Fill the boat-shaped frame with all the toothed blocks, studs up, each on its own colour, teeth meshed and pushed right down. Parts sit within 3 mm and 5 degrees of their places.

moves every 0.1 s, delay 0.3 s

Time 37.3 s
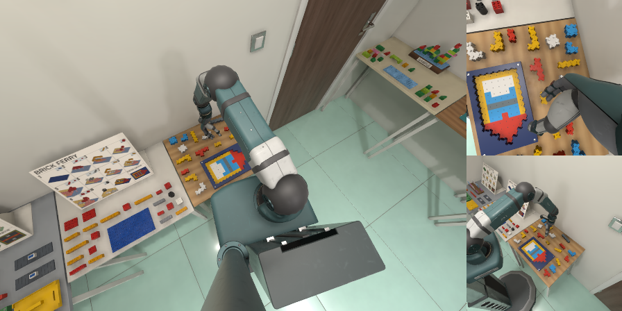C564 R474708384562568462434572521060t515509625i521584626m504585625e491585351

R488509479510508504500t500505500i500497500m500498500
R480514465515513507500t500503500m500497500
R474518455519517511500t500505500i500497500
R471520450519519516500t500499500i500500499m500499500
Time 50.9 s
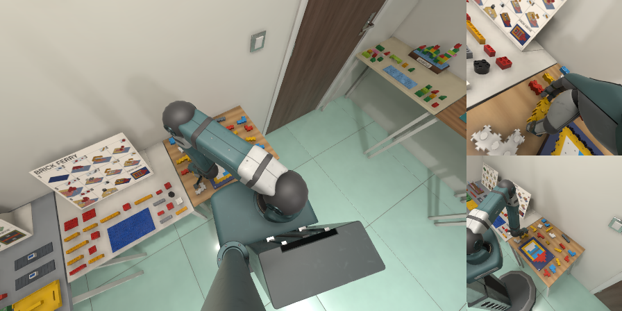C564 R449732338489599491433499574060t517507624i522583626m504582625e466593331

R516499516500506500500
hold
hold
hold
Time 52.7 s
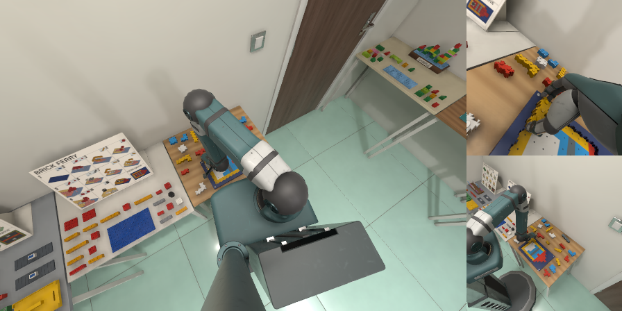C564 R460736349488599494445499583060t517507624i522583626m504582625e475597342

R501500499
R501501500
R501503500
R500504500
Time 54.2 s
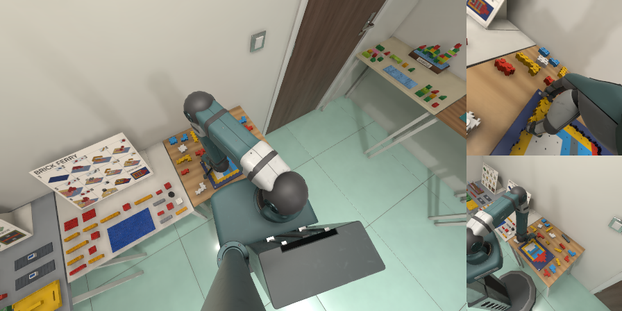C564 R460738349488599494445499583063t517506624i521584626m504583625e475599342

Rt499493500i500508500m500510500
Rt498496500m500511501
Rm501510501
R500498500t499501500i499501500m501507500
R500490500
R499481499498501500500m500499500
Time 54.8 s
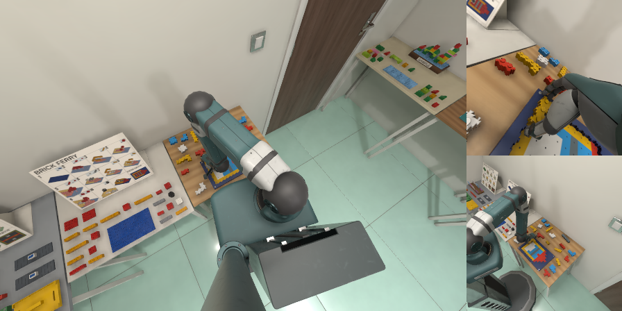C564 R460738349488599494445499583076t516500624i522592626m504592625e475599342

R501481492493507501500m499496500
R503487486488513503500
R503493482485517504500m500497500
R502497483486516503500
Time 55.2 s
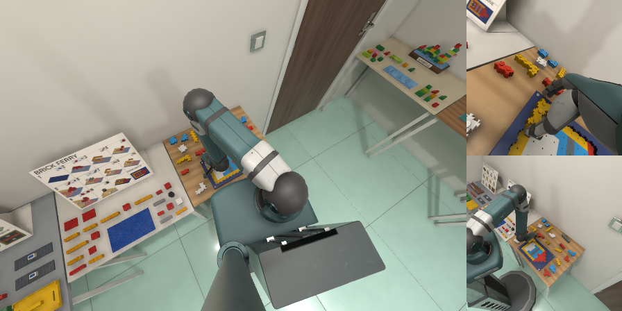C564 R460732349488599492446500584078t515501624i521592626m505596625e475593341

R502502489491510501500
R501507496
R500509499499501500500
R500510500
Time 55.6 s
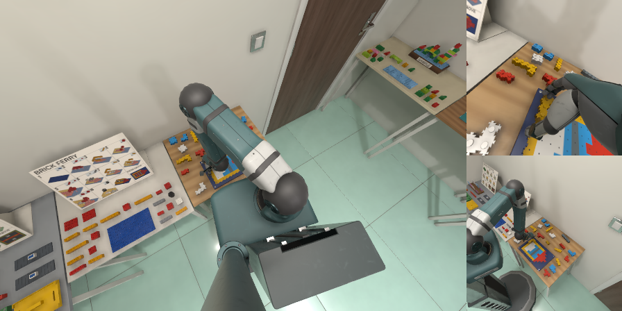C564 R461730341480595476466516593076t515501624i521592626m504593625e474590339

R500510500
R500510500
R500509498
Rm498505503
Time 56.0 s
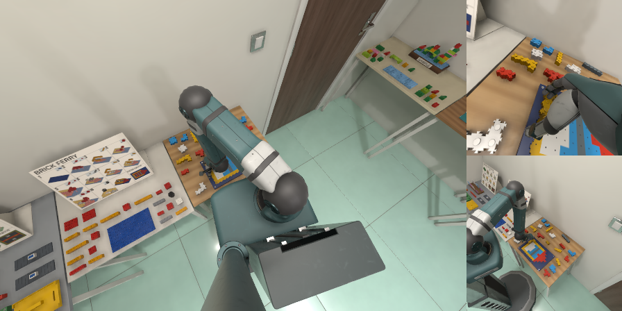C564 R461733341479595476467517593075t515501624i521592626m505591624e474593340

Rm497506503
Rm497508503
R499505495t500506500i500495500m497496503
R499498495t500512500i500489500m497489502
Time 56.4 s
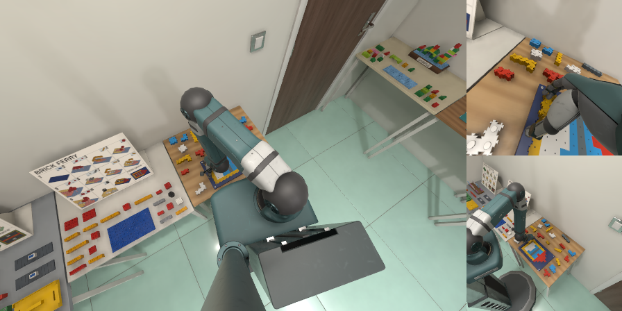C564 R461734342478595477467515593074t515501624i521592626m507587623e474594341

R500490497t500512500
R502488503499499497500t500511500i500490500m499492500
R507490512501496495500t500511500i500489500m500501499
R515495529504493491500t500510500i500489500
R523498545506490488500t500501500i500499500m500496500
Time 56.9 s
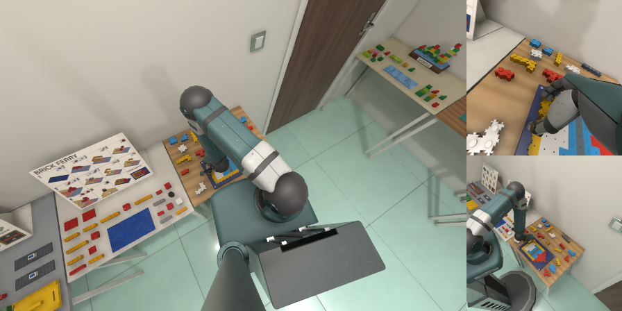C564 R462731341480595476467516593054t516512624i521582626m504580626e475590340

R529501552508487487500t500505499i500497499m500488499
R530502554509486487500t499503500i500498500m500490500
R530503552509485488500t500504499i500494499m500502499
R530503550510485488500t500510498i500491498m500502499
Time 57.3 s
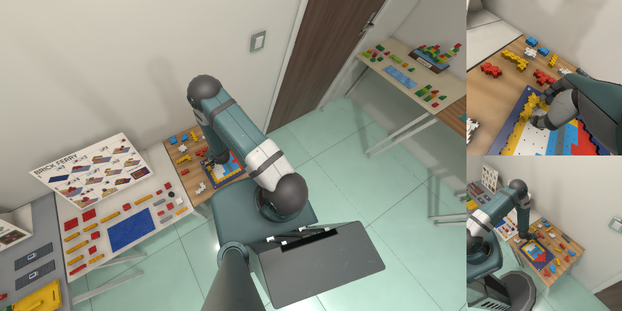C564 R470730355495598481458515590042t516520624i521574626m504580626e485586347

R531503551511484488500t500501500i500498500m500498500
R531503552513483487500t500506499i500497500m500493500
R532504552515482486500t500495501i500505501m500497501
R531505549516482486500t500496501m500497501
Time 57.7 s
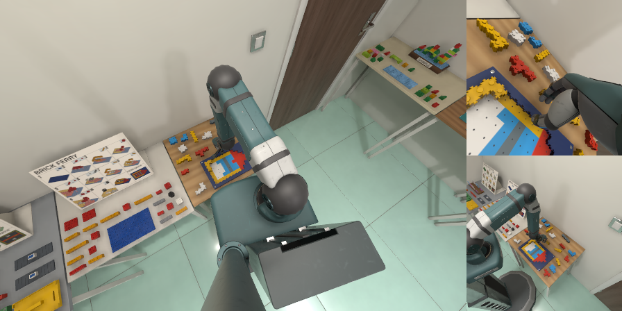C564 R482731377516599496442513581029t515527623i521566624m504576624e498587355

R526504539515485488500
R518502528512489491500i500501500m500499500
R510501514507494495500
R504500505503498498500
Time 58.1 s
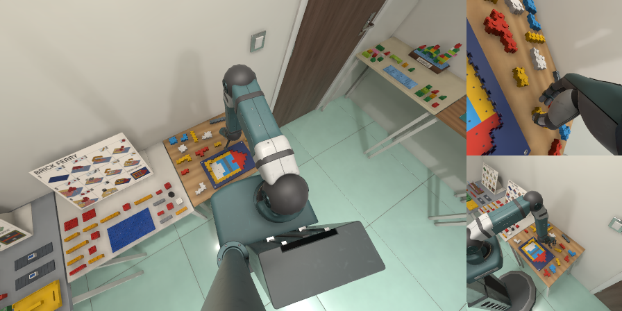C564 R495732399532592522425510566031t515524624i521570625m504571626e507593360

hold
hold
hold
hold
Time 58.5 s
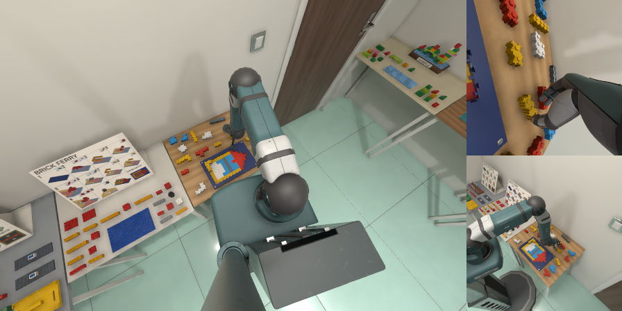C564 R499733405536587533421510561032t515523624i521570625m504571625e509595361

hold
R499508500
R499516500500499500500
R499519499
R499516499
R499509500501499500500
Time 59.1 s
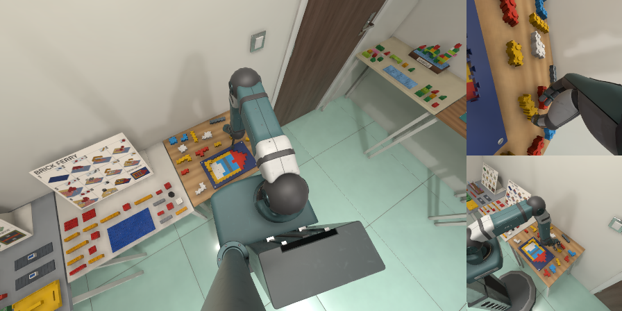C564 R499735405536588532421510561032t515523624i521570625m504571625e508598362

R500503500
R500500500500500500500
hold
Rt500505500i500496500m500495500
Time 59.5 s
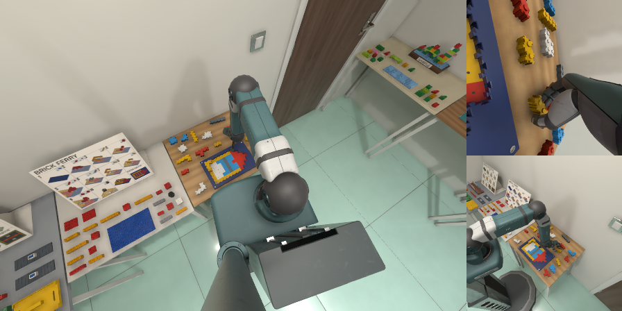C564 R499740405536587534421510560032t515523624i521570625m504571625e508602362

hold
Rt500505500i500496500m500495500
Ri500499500m500499500
Rt500504499i500498499m500499499
Rt500501500i500499500m500499500
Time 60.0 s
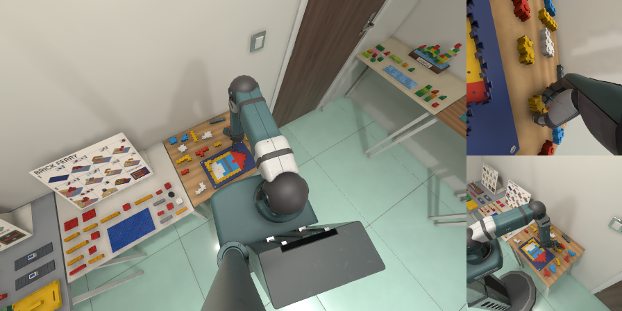C564 R499740405536587533421510560023t515528624i521567625m504566625e508602362

R500500501500501501500t500503499i500498500m500498500
R501499502497509506500
R501498502493518513500
R502497503492528520500
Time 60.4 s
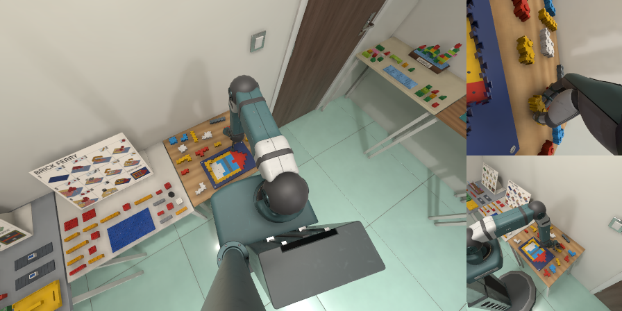C564 R499740405536587533421510561021t515529624i521566625m504565625e508602362

R504497504492533524500i500498499
R504498503494530522500
R503499501497523517500t500502500
R502500500499512509500
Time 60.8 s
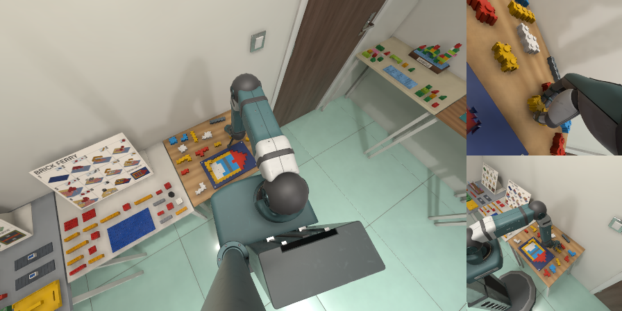C564 R499740405520597513447500585019t515530624i521565625m504564625e511601362

R501500500500504503500i500499500
Rm500499499
hold
hold
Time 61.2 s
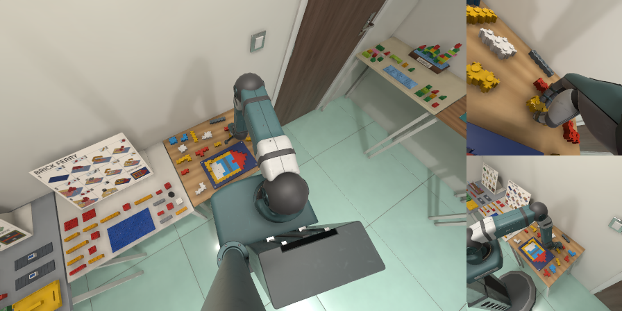C564 R499739406506600507466495594019t515530624i521565625m504564625e512601363

Rt500501500m500500501
Rt500499500i500501500m500501501
Rt500498500i500502500m500502500
Ri500502500
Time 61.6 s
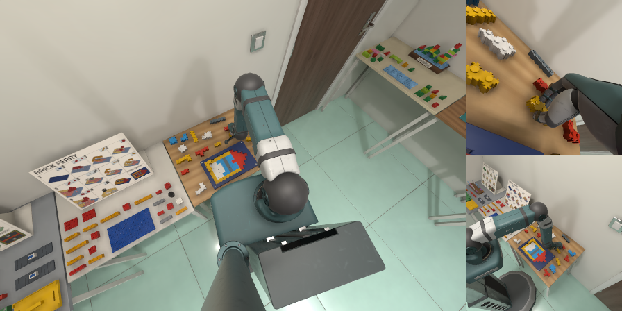C564 R499739406506600508466495594019t515530624i521565625m504564625e513601363

Rt500498500m500503500
Ri500499500m500502500
Ri500499500
Rt500499500i500500501
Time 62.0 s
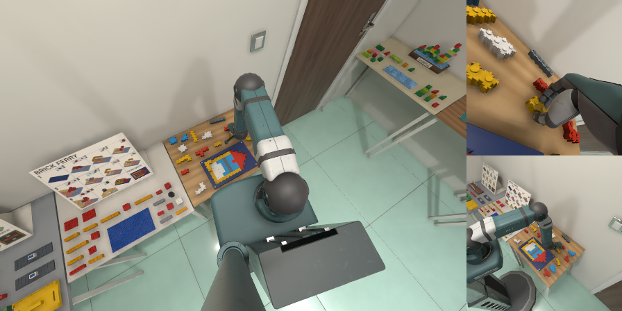C564 R499739406506600508466495594024t515528624i521567625m504567625e512601363

Ri500501500
Rt500499500
Rt501504500i500496500m500495500
Rm500495501
Ri500496500m500495501
Rt500503500i500496500m500494500
Rt500505500i501496500m500494499
Rt500507500i501496500m500493499
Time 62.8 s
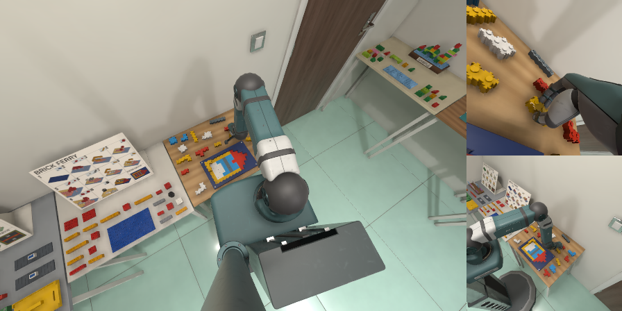C564 R499739406506600508466495594019t515529624i521565626m504564626e512601363

Rt501509499m500492498
Rt501511498
hold
Rt500509497
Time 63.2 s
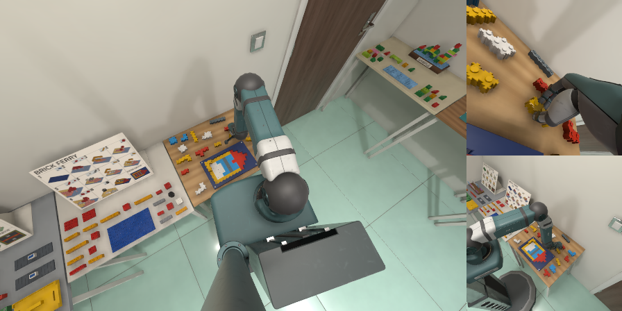C564 R499739406506600508466495594017t515529625i522563626m504561627e512601363

hold
hold
R500493499
R498485495
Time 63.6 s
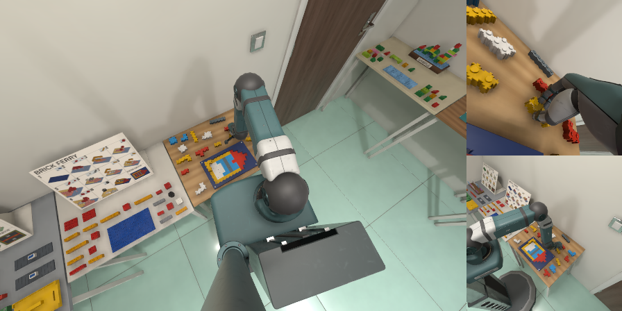C564 R499739406506600508466495594017t516530625i522563626m503560627e512601363

R494482484500497500500
R489484472500495499500
R484489458500492499500
R480494449500490499500
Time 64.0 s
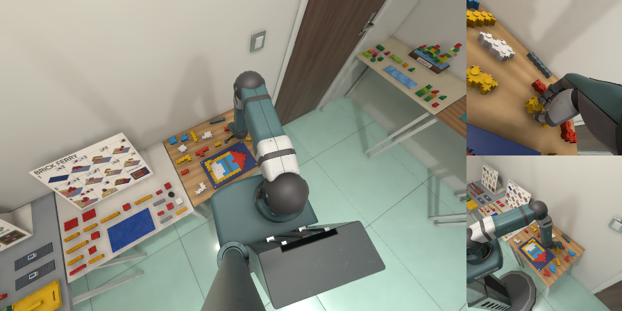C564 R499735404506600508466495594017t516529625i522563626m503560627e511596362

R479497446500489499500
R480498450500489499500
R484498460500491499500
R488498470500493499500
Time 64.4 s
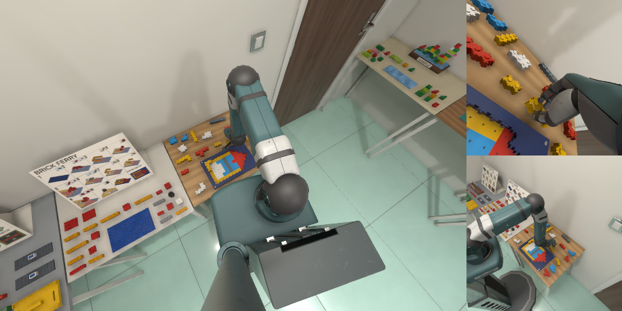C564 R492731386507599509454495589017t516529625i522563626m503560627e503592358

R493499483499496500500
hold
hold
hold
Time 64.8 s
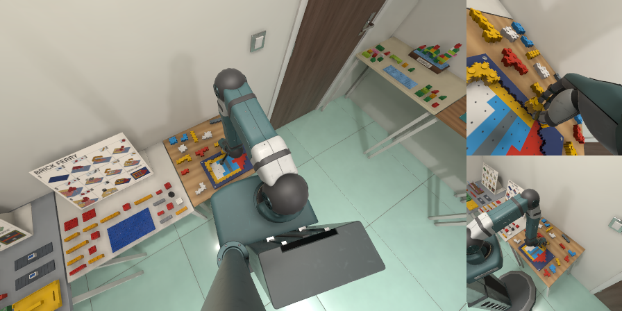C564 R486730371507599510444495583017t516529625i522563626m503560627e496592355

R499500500
hold
R499500500
hold
hold
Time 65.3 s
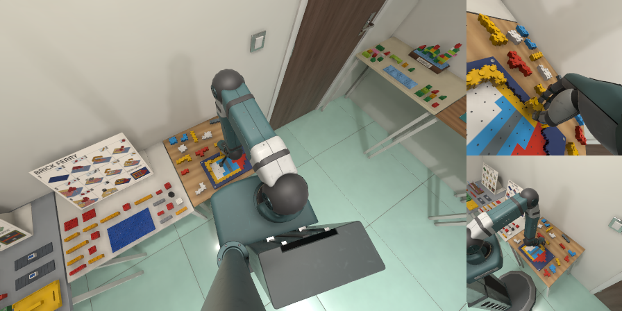C564 R486730370507599510444496582017t516529625i522563626m503560627e496592355

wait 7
R501500500
hold
hold
hold
R500508500501498499500
R500516500502496498500
R500514500
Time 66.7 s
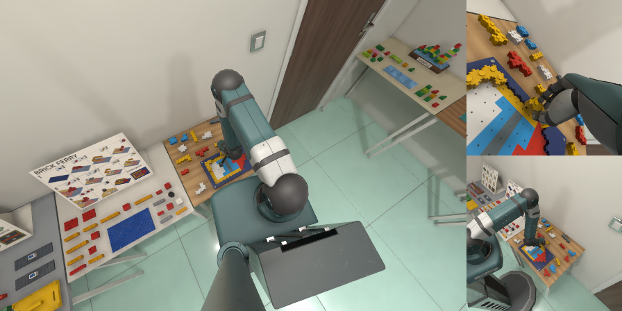C564 R486730370507599509444496582017t516529625i522563626m503560627e496592355

R500506500
R500501500
R500501500
hold
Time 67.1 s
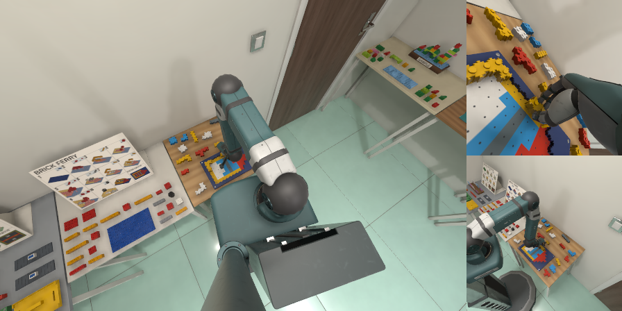C564 R486735370508599511441496580017t516529625i522563626m503560627e495597356

R499501500
R500501499
hold
hold
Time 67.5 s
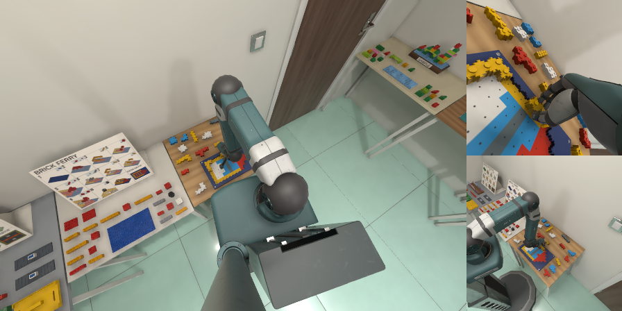C564 R485736370508599511441496580017t516529625i522563626m503560627e495597356

R502501500
R501503500
R500505500
R500505500
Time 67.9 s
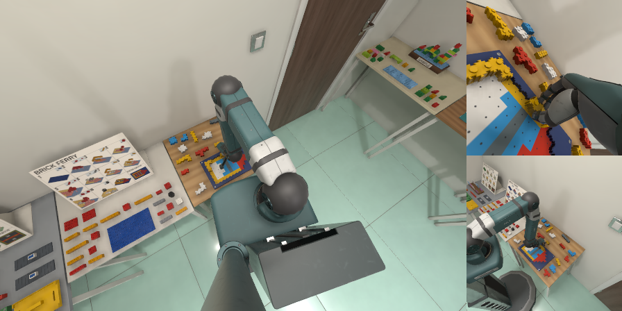C564 R486736370508599512441496580017t516529625i522563626m503560627e495598356

R500504501
hold
hold
Rt498503499
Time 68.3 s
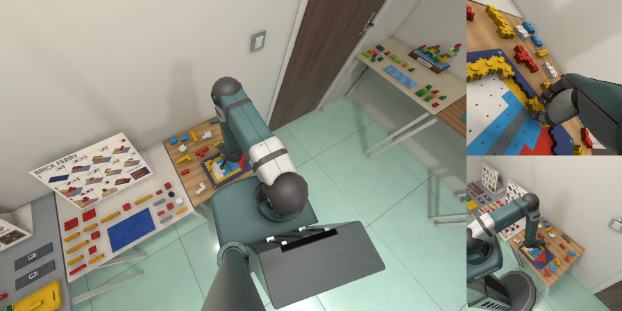C564 R486737370508599512441496580017t516529625i522562626m503559627e495599356

Rt498505499
Rt499505499i500498500m500495499
R501501500t500503500i500499500m500499500
Rt501500500i500502500m500502500
Rt500498500i500504500m500504500
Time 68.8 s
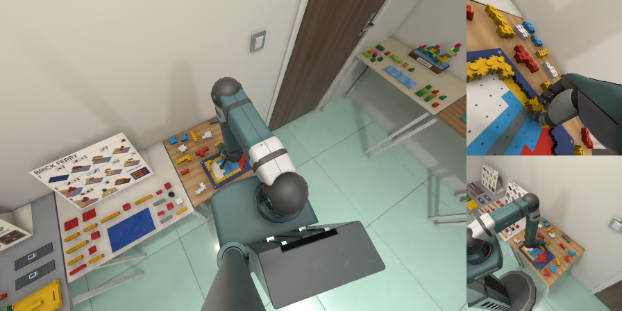C564 R485738370508599512441495580017t516528625i522562626m503559627e495599356

Rt500496500i500506500m500506500
Rt499492499i500510500m500511499
Rt499496499i499510499m501508498
Rt499500499i499509499
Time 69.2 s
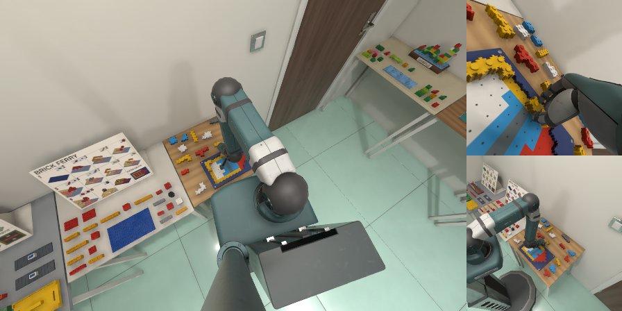C564 R486738370508599512441496580022t516526625i522563626m503563627e495599356

Rm501501499
Rt500502500i500499500
R500498500i500496500m500499500
R500488500
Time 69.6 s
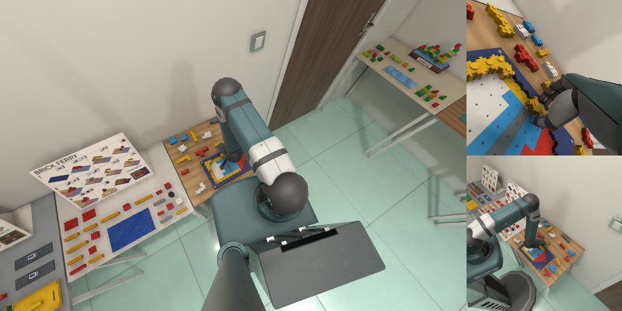C564 R486738370508599511441496580034t515523624i521574625m504570625e495599356

R501480499498502500500
R507482494484511500500
R512491490471520499500i500499501
R509498492477516498500
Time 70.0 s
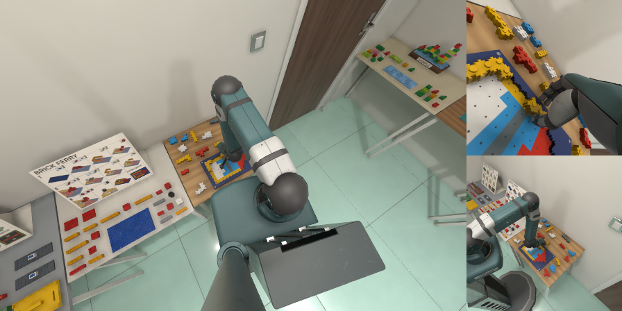C564 R486733370508599510441496581031t515524624i521570625m504570625e495595356

R504503497490507499500
R501507500
R500509500
R501510500
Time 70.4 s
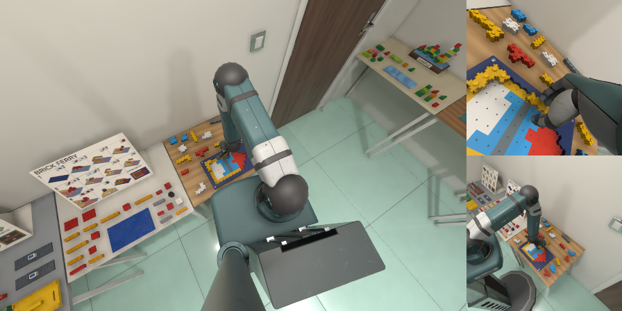C564 R489732366509598481459521589030t515524624i521569626m504569625e498586355

R501510499i500502500
R501510498
Ri500505501
Ri500507502
